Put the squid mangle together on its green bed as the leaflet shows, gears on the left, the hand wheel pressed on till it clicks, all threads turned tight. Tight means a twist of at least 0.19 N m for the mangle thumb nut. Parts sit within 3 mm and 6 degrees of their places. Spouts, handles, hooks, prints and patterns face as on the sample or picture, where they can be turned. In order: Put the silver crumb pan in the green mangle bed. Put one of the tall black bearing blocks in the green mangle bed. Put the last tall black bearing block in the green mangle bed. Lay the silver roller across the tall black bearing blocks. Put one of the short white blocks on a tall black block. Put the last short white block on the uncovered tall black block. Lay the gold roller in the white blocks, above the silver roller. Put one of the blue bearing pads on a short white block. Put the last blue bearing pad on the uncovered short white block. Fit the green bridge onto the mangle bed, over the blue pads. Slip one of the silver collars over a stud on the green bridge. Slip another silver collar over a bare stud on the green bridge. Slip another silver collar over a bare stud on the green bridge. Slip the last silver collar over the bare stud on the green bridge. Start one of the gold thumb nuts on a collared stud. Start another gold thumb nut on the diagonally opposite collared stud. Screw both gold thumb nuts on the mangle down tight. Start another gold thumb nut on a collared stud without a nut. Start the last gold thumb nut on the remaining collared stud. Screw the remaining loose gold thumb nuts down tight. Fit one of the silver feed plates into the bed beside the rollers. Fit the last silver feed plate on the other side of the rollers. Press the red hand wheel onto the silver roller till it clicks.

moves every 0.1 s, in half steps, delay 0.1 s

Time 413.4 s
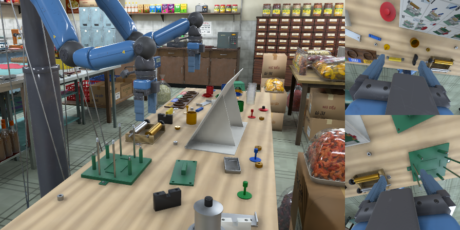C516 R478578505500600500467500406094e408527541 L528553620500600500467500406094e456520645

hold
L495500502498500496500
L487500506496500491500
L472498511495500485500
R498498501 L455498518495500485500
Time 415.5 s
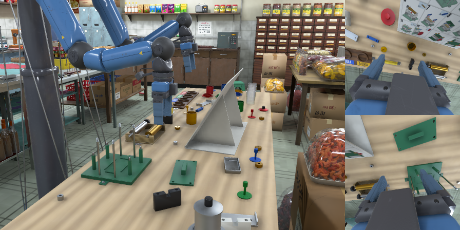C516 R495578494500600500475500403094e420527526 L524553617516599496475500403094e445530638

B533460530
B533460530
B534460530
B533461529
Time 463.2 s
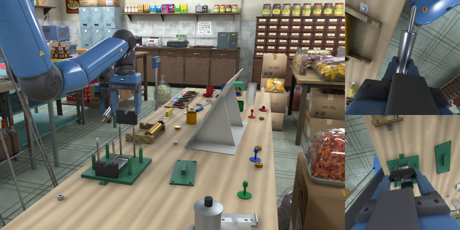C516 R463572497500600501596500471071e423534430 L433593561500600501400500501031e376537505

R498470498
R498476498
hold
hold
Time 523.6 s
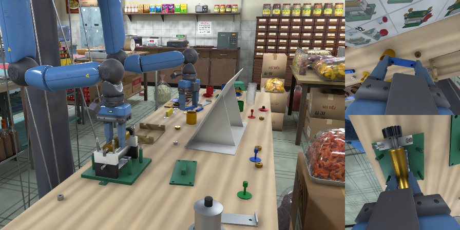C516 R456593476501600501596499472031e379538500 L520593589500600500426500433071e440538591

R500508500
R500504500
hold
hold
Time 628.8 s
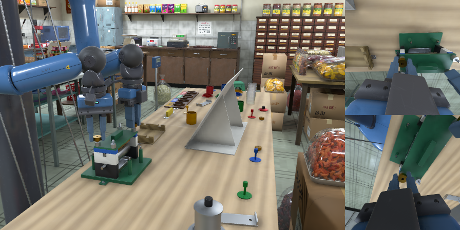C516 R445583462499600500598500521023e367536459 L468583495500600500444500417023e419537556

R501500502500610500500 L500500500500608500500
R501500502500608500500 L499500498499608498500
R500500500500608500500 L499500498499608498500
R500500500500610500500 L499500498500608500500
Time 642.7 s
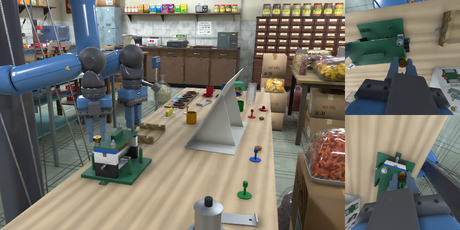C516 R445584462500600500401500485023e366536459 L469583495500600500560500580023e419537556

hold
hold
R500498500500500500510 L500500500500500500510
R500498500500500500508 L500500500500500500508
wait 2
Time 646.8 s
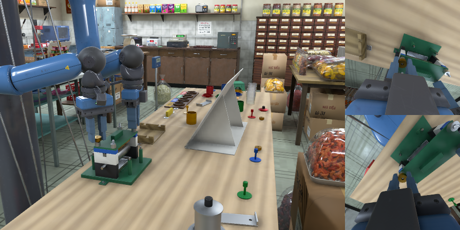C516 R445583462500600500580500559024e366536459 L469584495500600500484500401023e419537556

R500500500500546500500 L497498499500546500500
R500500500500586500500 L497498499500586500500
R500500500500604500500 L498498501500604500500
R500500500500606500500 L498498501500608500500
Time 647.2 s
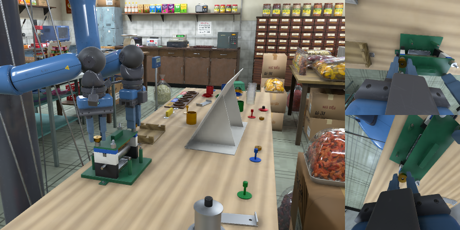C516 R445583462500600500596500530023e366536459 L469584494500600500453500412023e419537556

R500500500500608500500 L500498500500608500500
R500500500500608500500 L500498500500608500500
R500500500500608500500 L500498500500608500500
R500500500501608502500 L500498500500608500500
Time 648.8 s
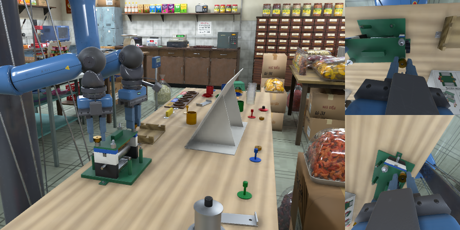C516 R445584462500600500402500479023e366536459 L468584495500600500555500583023e419537556

hold
hold
R500500500500500500510 L501498497500500500510
R500500500500500500508 L501498497500500500508
hold
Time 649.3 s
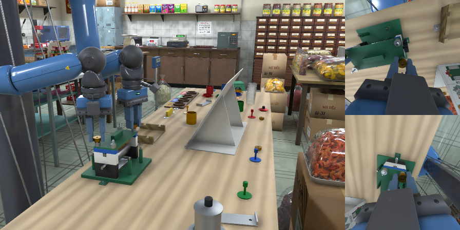C516 R445584462500600500401500489023e366536459 L468584495500600500564500577023e419537556

hold
hold
hold
hold
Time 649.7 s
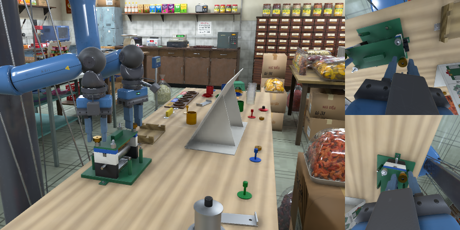C516 R445584462500600500401500489031e366536459 L469583494500600500564500577031e419537556

hold
R501500502500492500500 L499500503500492500500
R500500500500454500500 L500500500500454500500
R500500500500414500500 L500500500500414500500
R500500500500396500500 L500498500500396500500
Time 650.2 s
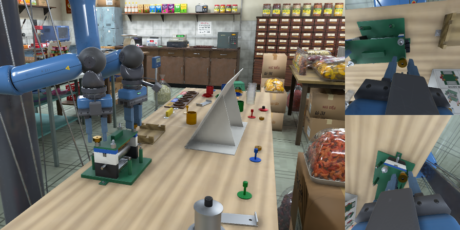C516 R445584462500600500406500466031e366536459 L469584494500600500543500590031e419537556

R500500500500392500500 L500498500500394500500
R500498500500392500500 L500500500500392500500
R500498500500392500500 L500500500500392500500
R500500500500392500500 L498500501500392500500
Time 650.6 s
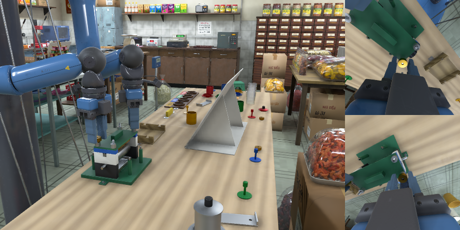C516 R445584462500600500460500408031e366536459 L469583494500600500465500594031e419537556

R500500500500394500500 L500500500500392500500
R498500501500394500500 L500500500500392500500
R500500500500392500500 L500500500500392500500
R500500500500392500500 L500500500500392500500
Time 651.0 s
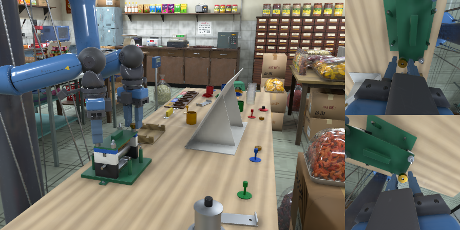C516 R445584462500600500539500408031e366536459 L469584494500600500408500538031e419537556

R500498500500392500500 L500498500500394500500
R500498500500392500500 L500498500501392502500
R500500500500392500500 L500500500499392503500
R500500500500392500500 L500500500500392500500
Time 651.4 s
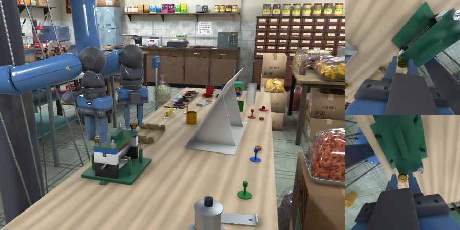C516 R445584462500600500590500456031e366536459 L469583494500600500405500469031e419537556

R500500500500392500500 L498500501500392500500
R500500500500392500500 L498500501500394500500
R500500500500400500500 L500500500500400500500
R500498500499438498500 L500498500500438500500
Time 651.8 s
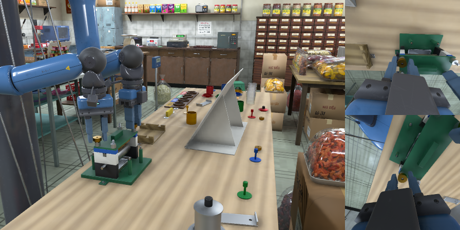C516 R445584462499600500590501544031e367536459 L468584495500600500466500406031e419537556

L500498500500478500500
R498500501500498500500
L500500500
hold
hold
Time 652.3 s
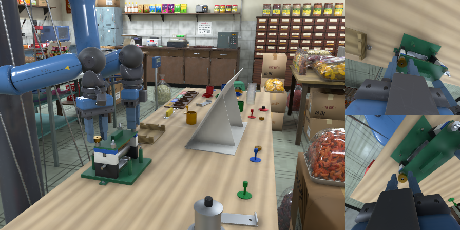C516 R445584462500600500581500559031e366536459 L469583494500600500484500401031e419537556

R500500500500500500469 L500500500500500500469
hold
hold
hold
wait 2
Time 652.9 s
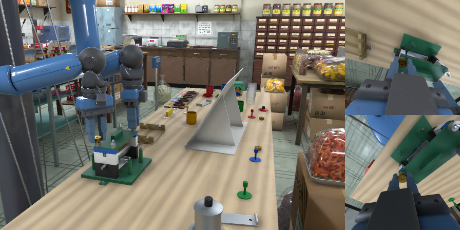C516 R445584462500600500580500559024e366536459 L469584495500600500484500401023e419537556

R500498500502524499500 L500500500500524500500
R500498500502568499500 L500500500500568500500
R500498500500598500500 L500500500500598500500
R500498500500606500500 L500500500500606500500
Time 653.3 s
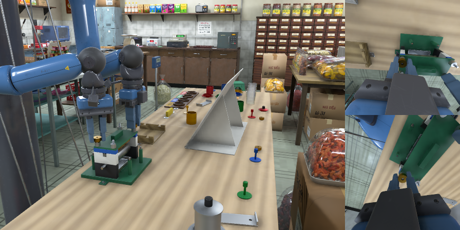C516 R445584462500600500596500530023e366536459 L469584495500600500452500412023e419537556

R500498500500606500500 L500500500500608500500
R500498500500608500500 L500500500500608500500
R500498500500608500500 L500500500500608500500
R500498500500608500500 L500500500500608500500
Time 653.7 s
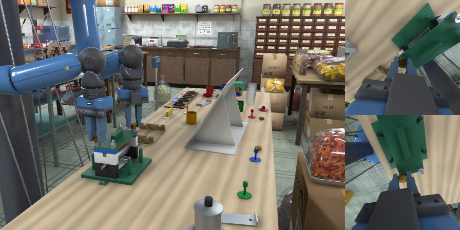C516 R445584462500600500587500451023e366536459 L469584494500600500403500474023e419537556

R500498500501608502500 L500500500500608500500
R500498500501608502500 L500500500500608500500
R500498500500608500500 L500500500500608500500
R500498500500608500500 L500500500500608500500
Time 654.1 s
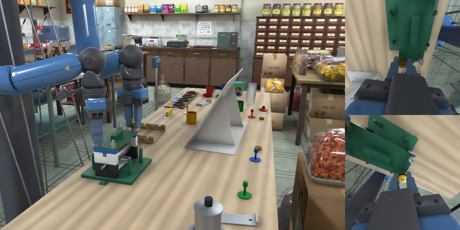C516 R445584462500600500534500406023e366536459 L468584495500600500410500544023e419537556

R500498500500608500500 L500500500500608500500
R500498500500608500500 L500500500500608500500
R500498500500608500500 L500500500500608500500
R500498500500608500500 L500500500500608500500
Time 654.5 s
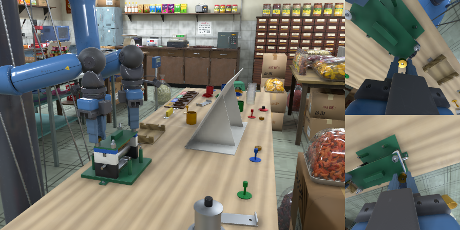C516 R445584462500600500446500416023e366536459 L468584495500600500480500598023e419537556

R500498500502608499500 L500500500500608500500
R501498502502608499500 L500500500500608500500
R501498502500584500500 L500500500500584500500
R501498502500540500500 L500500500500540500500
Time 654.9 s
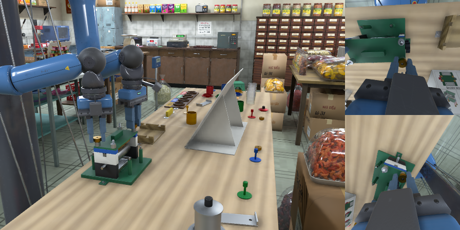C516 R445584462500600500402500479023e366536459 L468584495500600500556500583023e419537556

hold
hold
R501498502500500500510 L499500498498500501510
R501498502500500500508 L499500498498500501508
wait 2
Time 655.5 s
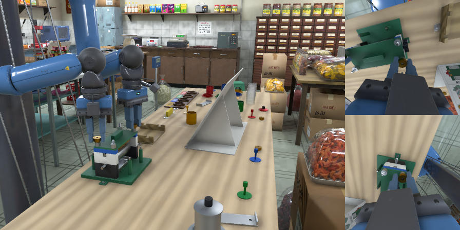C516 R445584462500600500401500489023e366536459 L468584495500600500564500577023e419537556

L500500500500500500500
hold
hold
hold
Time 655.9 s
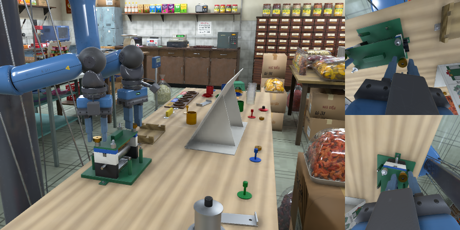C516 R445584462500600500401500489031e366536459 L469584494500600500564500577031e419537556

R499500498500492500500 L500500500500492500500
R499500498500454500500 L500500500500454500500
R498500501500414500500 L501500502500414500500
R498498501500396500500 L501498502500396500500
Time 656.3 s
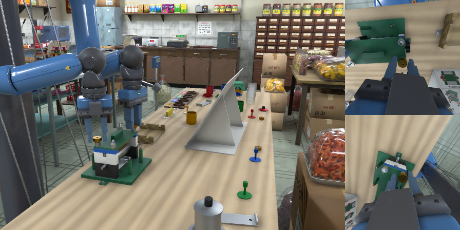C516 R445584462500600500406500466031e366536459 L469584494500600500544500590031e419537556

R500498500500394500500 L500498500500394500500
R500500500500394500500 L500500500500394500500
R500500500500392500500 L500500500500392500500
R500500500500392500500 L500500500501392502500
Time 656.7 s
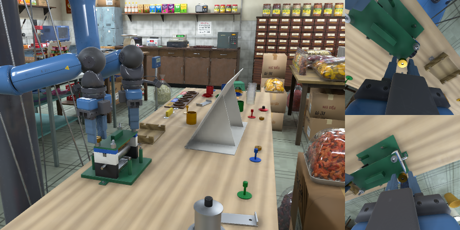C516 R445584462500600500459500409031e366536459 L469584495500600499466501594031e419537556

R500500500500392500500 L500500500501392502500
R500500500500392500500 L500500500500392500500
R500500500500392500500 L498498501500392500500
R500498500500392500500 L498498501500392500500
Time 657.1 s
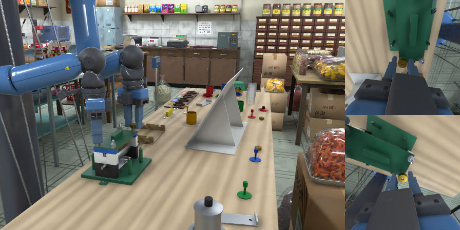C516 R445584462500600500529500404031e366536459 L469584494500600500412500548031e419537556

R500498500500392500500 L500500500500392500500
R500500500500392500500 L500500500500392500500
R500500500500392500500 L500500500500392500500
R500500500499392498500 L500500500500392500500
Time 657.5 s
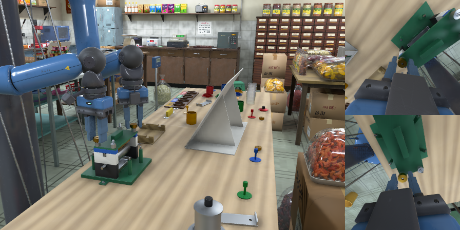C516 R445584462500600500594501465031e366536459 L469584495500600500409500460031e419537556

R500500500499394498500 L500500500499394503500
R498500501500394500500 L500498500498394501500
R500498500500400500500 L500498500500400500500
R500498500500436500500 L500500500500436500500
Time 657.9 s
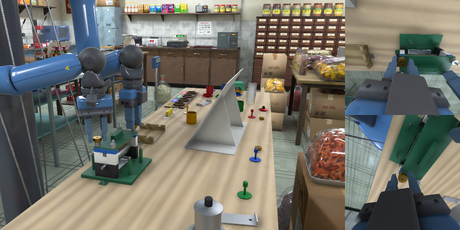C516 R445584462500600500590500543031e366536459 L469584495500600499466499406031e419537556

R500500500
hold
hold
R500500500500500500469 L498500501500500500469
hold
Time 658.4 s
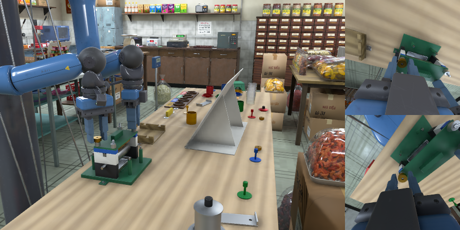C516 R445584462500600500581500559031e366536459 L469584494500600499484499401031e419537556

hold
hold
hold
hold
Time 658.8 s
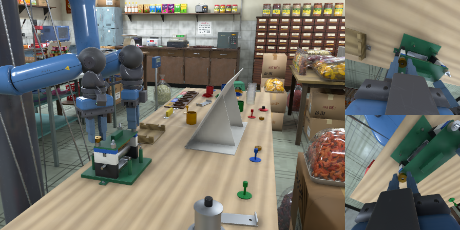C516 R445584462500600500580500559024e366536459 L468584495500600499484499401023e419537557

R500498500500508500500 L500498500500508500500
R500498500500544500500 L500498500500544500500
R500498500500582500500 L500498500500582500500
R500498500500600500500 L500498500500600500500
